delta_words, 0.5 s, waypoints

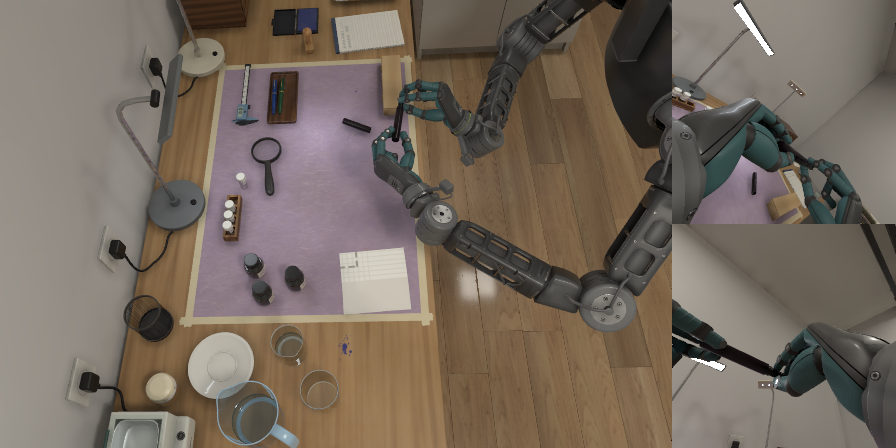R 89 988 837, -98 0 18, 3 -98 21, 8, tips 17 33 124, 25 54 126, 6 57 124, -10 43 56. L 67 983 734, 16 6 99, 97 16 -17, 12, tips 15 -34 124, 23 -62 125, 6 -61 125, -10 -41 61. Base. Camera 1243, -6 88 47, 100 7 0

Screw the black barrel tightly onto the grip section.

R right 0 tipaway 0 close 8t503515495i497489495m500498499r500500500 L down 2 tipaway 9 cw 3 tipleft 56 close 12t500497499i501501499m500502499r500500500
